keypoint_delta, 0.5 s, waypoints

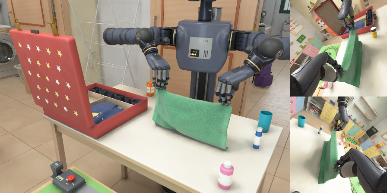R 72 336 931, 4 100 -7, 50 -8 -86, 0, tips 15 41 125, 21 54 126, 2 50 126, -12 47 122, -27 49 109. L 282 335 770, -8 100 0, 100 8 5, 0, tips 14 -39 125, 21 -52 126, 7 -53 126, -13 -47 121, -28 -49 110. Base. Camera 533, 0 38 92, 100 0 0

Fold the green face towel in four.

R476536470499500499499500499t506539477i498476489m503488493r500500500l500501500 L477536469499500500499500500t507460478i498524488m498513493r500500500l500500500 B500500500
